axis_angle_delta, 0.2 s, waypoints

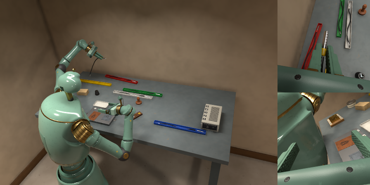R 341 -47 201, -51 85 -13, 85 46 -25, 110. L 576 508 308, 59 -48 -66, -77 -57 -27, 10. Base. Camera -16 -1285 1196, 38 72 -58, 85 -52 -10

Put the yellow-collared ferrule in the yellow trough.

right position: 0.0 -0.1 0.0
left position: 0.1 -0.1 0.0; gripper: 0.0
base: -4.7 6.3 0.0
